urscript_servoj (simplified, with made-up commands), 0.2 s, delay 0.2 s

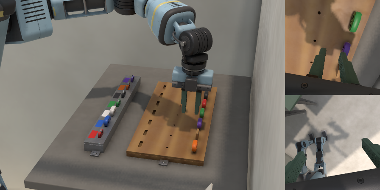R joints 28 127 27 123 -45 89 -138, 331 -320 332, 0 0 -100, 0 -100 0, 110. L joints -46 120 59 74 -77 77 -46, 551 498 78, -1 0 -100, 83 55 -1, 26. Torso joints 400. Base. Camera 1327 -462 720, -64 63 -44, 70 72 1
right: servoj([0.4945, 2.2170, 0.4724, 2.1533, -0.7796, 1.5566, -2.4098])
right: rq_move(0)
left: servoj([-0.8093, 2.0998, 1.0363, 1.2929, -1.3439, 1.3468, -0.7982])
left: rq_move(194)
set_torso([0.400])
set_base([0.000, 0.000, 0.0000])

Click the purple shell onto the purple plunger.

left: servoj([-0.8704, 2.1822, 1.0366, 1.1086, -1.2939, 1.3257, -0.9042])
set_base([0.000, 0.000, 0.0001])
